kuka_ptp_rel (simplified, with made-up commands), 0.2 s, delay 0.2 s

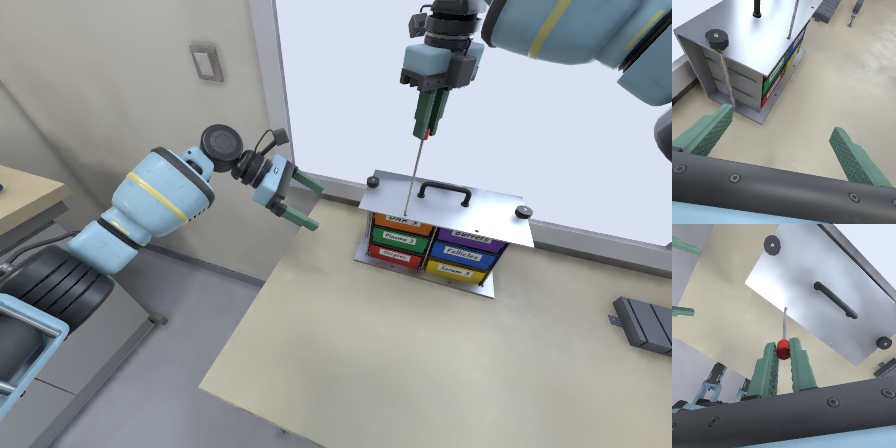R joints 128 17 -93 56 105 -103 9, 592 -153 395, 0 2 -100, 51 -86 -1, 14. L joints 83 23 -54 68 104 -75 -60, 590 44 227, -4 -80 -60, -100 5 0, 110. Torso joints 471. Base. Head 0 44. Camera 151 0 595, 72 0 -69, 0 -100 0

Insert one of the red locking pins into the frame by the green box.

R: PTP_REL {A1 -3.18, A2 1.41, A3 -0.56, A4 3.33, A5 -1.74, A6 3.34, A7 1.41}
R: GRIP(0.0)
L: PTP_REL {A1 0.02, A2 -0.05, A3 -0.01, A4 -0.12, A5 0.01, A6 -0.02, A7 -0.06}
